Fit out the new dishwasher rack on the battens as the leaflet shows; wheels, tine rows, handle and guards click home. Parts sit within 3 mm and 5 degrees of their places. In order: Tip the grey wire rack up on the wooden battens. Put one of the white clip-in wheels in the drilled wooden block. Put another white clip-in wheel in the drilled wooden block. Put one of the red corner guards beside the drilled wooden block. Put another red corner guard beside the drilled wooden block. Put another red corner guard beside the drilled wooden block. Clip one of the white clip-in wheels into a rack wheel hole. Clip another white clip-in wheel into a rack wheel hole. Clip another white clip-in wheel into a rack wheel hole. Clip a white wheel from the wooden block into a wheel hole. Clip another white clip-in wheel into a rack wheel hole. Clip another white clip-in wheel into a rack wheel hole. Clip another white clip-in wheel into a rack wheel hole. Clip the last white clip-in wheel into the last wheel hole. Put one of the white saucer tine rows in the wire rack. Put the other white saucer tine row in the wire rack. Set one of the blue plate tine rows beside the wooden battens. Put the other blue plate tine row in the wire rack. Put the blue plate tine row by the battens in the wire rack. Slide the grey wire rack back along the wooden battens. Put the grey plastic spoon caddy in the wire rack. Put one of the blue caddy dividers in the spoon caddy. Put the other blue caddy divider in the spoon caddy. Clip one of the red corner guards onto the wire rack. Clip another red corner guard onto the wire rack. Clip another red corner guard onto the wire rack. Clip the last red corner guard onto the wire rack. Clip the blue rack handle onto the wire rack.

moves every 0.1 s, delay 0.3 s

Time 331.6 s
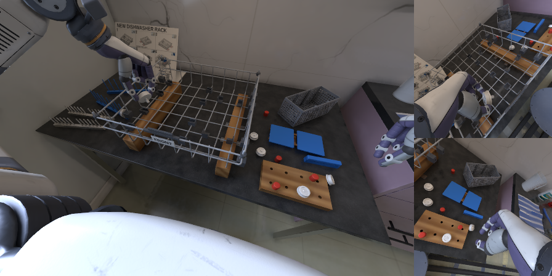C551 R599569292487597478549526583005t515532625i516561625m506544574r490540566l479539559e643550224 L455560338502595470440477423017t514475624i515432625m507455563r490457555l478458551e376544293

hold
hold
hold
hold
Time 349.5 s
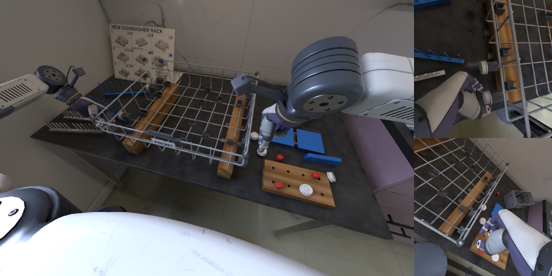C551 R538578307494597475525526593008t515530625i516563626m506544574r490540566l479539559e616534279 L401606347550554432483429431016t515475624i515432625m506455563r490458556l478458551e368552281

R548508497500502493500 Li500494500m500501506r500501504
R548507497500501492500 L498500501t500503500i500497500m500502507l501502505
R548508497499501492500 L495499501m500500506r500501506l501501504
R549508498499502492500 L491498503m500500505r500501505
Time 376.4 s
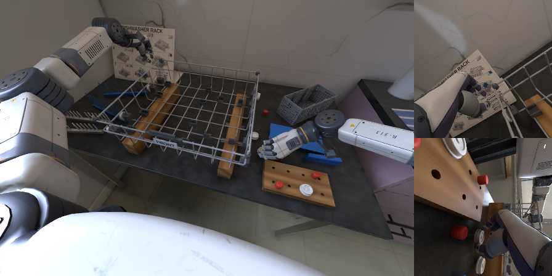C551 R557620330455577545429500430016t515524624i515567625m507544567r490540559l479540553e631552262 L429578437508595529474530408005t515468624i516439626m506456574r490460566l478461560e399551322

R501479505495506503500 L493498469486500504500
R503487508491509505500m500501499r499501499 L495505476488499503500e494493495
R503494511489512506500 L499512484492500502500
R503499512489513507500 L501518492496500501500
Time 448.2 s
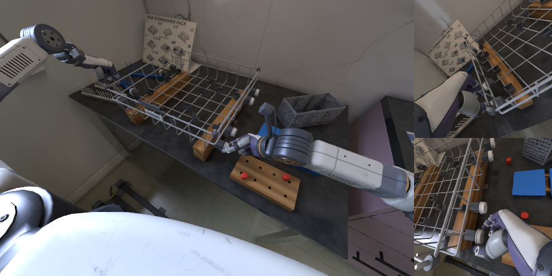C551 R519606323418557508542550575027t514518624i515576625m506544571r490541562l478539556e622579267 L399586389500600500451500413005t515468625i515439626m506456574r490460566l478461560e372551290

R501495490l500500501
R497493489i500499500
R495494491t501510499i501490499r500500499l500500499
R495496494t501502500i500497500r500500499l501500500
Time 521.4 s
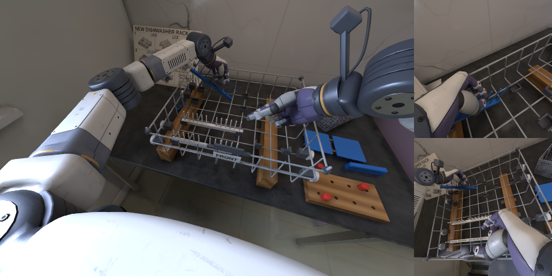C551 R530562319418557509543550576027t516518625i515576626m507543574r490540566l479539560e629553265 L522593408534592479462493408000t510457621i520449624m504447624r487448620l473449609e438558338

hold
hold
hold
hold
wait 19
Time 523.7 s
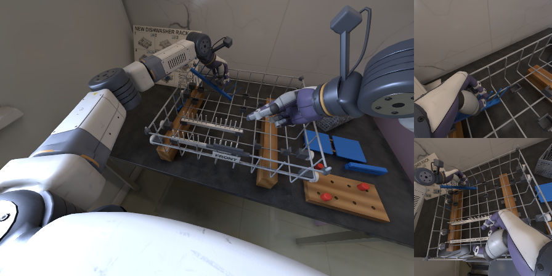C551 R530562319418557509543550576027t516518625i515576626m507543574r490540566l479539560e629553265 L522593408534592479461493408000t510457621i520449624m505448624r487448620l473449609e438558338

Lt506488496
hold
hold
hold
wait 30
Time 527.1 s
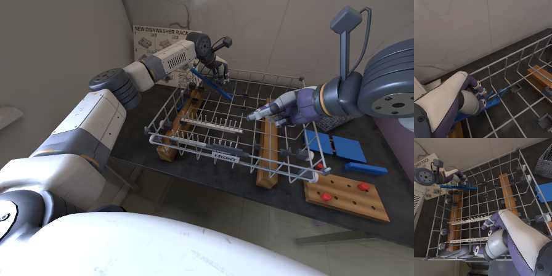C551 R530562319418557509543550576027t516518625i515576626m507543574r490540566l479539560e629553265 L522593408535591478461493408000t510457622i520449624m505448624r487448620l473449609e438558338

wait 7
Lt505490497i500505498
Lt502496499i500502499m500501500
Lt500501500i500499500m500499500r500499500l500499500
Lt500503500i500497500m500497500r500497500l500497500
Lt500504500i500495500m500494500r500495500l500495500
Lt503516501i500484501m500486500r500489500l500482500
Lt505520502i500485501m500482501r500488501
Lt506519502i500488501m500478502r500488501l500490500
Lt503506501m500474503l500494500
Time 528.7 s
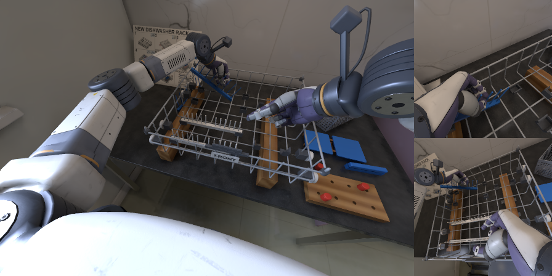C551 R530562319418557509543550576027t516518625i515576626m507543574r490540566l479539560e630553265 L522593408535591478461493408000t509460621i521445624m504448623r487444620l473445609e438558338

Lt501499501m500475503
Lm500479502
L506509497m500493501e499503500
L505509496m499495502e499502500
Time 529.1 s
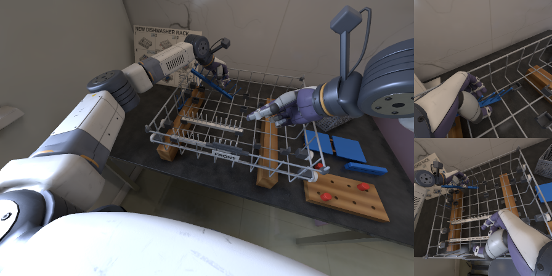C551 R530562319418557509543550576027t515518625i515576626m507543574r490540566l479539560e630553265 L521595408538590478462493408035t515479624i521431625m504428624r487431621l473429609e437559337

L505508497499501501500m499500501e501501500
L505507498500501505500m499503501
L506504497503501509500m499504501
L507499497505500512500m500505500
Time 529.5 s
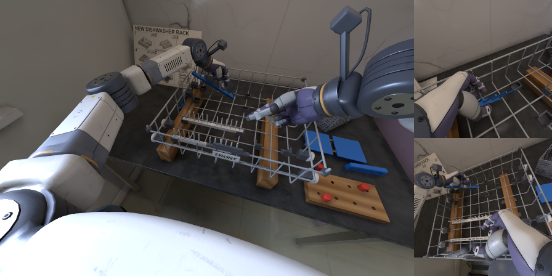C551 R530562318418557509543550575027t516518625i515576626m507543574r490540566l479539560e630553265 L521596407541588476461493408036t515477624i521431625m504420626r487430621l472428609e435560337

L505495498506500514500m500505500
L505494498506500514500m501505499
L506495498506500514500m501504499
L505495498507500515500
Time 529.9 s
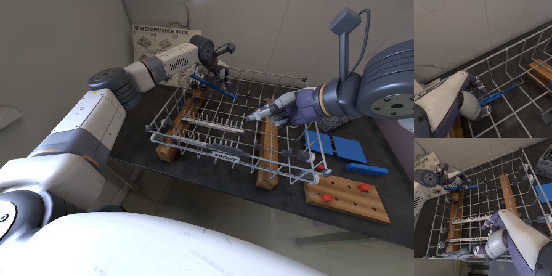C551 R530563318418557508543550575027t516518625i515576626m507543574r490540566l479539560e630553264 L522597406527594481462492408033t515477624i521431625m503426626r487430621l472428609e438557337

L504495498507501516500m501501500
L502494499507500516500
L498494500506500515500m500499500
L496494501506500514500
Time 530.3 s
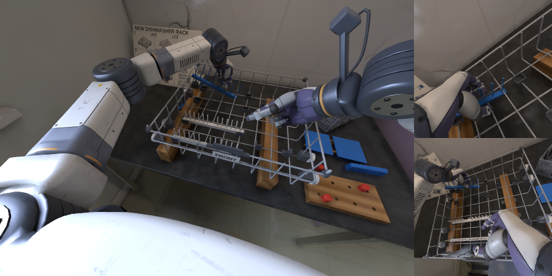C551 R530562318418557508543550575027t516518625i515576626m507543574r490540566l479539560e630553264 L523595405506599490464493407030t515477624i521431625m504431625r487430621l472428609e444551337

L495495501507500514500e512486499
L495494501507500515500
L494494501506499515500
L495495500506499515500
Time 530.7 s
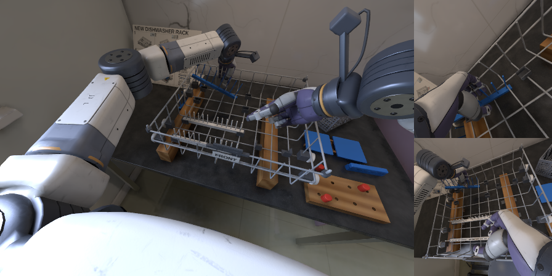C551 R530563318418557508543550575027t516518625i515576626m507543574r490540566l479539560e630553264 L522593406484599499465493406031t515477624i521431625m504430625r487430621l472428609e451546337

L495495501506500515500
L495495501506500514500
L496496501505500512500
L497498500504500509500
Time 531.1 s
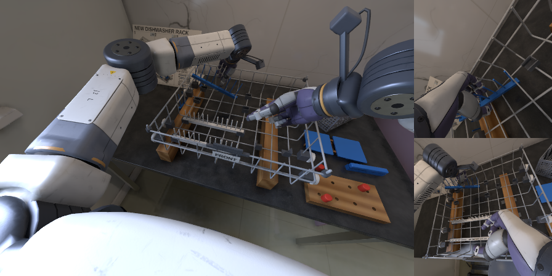C551 R530562318418557508543550575027t516518625i515576626m507543574r490540566l479539560e630553264 L519590406463592508467495406031t515476624i521431625m504430625r487430621l472428609e456541336

L498499500502500505500
L499500500501500502500
hold
hold
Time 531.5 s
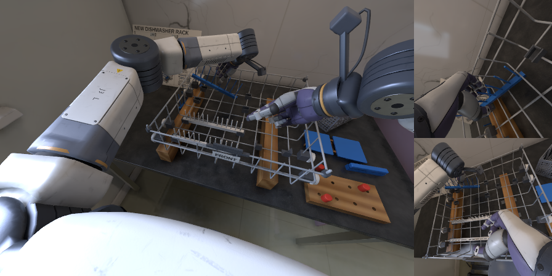C551 R530562318418557508543550575027t516518625i515576626m507543574r490540566l479539560e630553264 L516588407449585514468496405031t515476624i521431625m504430625r487430621l472428609e461540336

L500502501499501498500t500498500r500502500l500503500
L499503502499502495500t500492499i500503500m500502500
L498505504498503492500t500497499i500501500m500501500l500502500
L497507506497504490500t501491498i500505499m500503499
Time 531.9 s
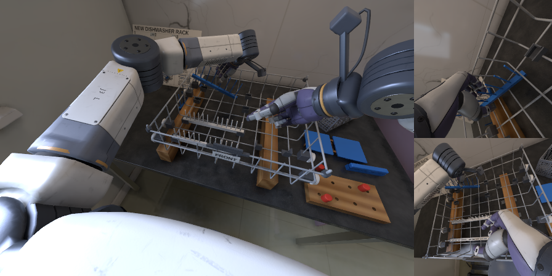C551 R530562318418557508543550575027t516518625i515576626m507543574r490540566l479539560e630553264 L516588407448584514468496405031t515476624i521431625m504430625r487430621l472428609e461539336

L497509506497504490500t500502500i501500500m500501500
L497509505497504490500t500503501
L498509504498503492500i500498501
L497510504499502495500e491505501
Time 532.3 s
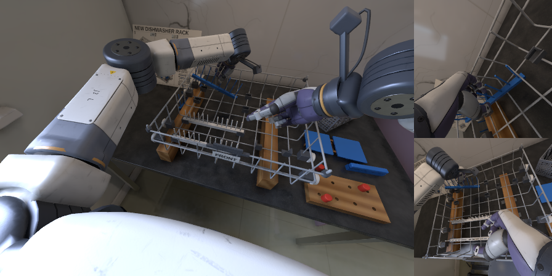C551 R530562318418557508543550575027t516518625i515576626m507543574r490540566l479539560e630553264 L516591409459590514463497407021t516469623i521434625m504432625r487432621l472430609e456541336

L497511503e495502500
L496510502500500499500
L497511501
L497511502
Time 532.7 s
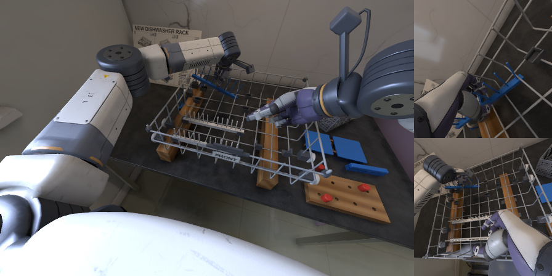C551 R530562318418557508543550575027t516518625i515576626m507543574r490540566l479539560e630553264 L515595410469594513459499409026t515473624i521432626m504432625r487432621l472430609e450544337

L497509501
L498506501
L499503501
hold
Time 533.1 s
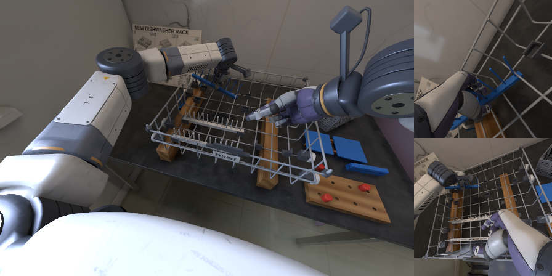C551 R530562318418557508543550575027t516518625i515576626m507543574r490540566l479539560e630553264 L514600411469594513459499409026t515473624i521432626m504432625r487432621l472430609e449546337

hold
Lt500495500i500506500m500504501r500504500l500505500
hold
Lt500495500i500506500m500505500r500504500l500505500
Lt500496500i500506500m500506500r500504500l500505500
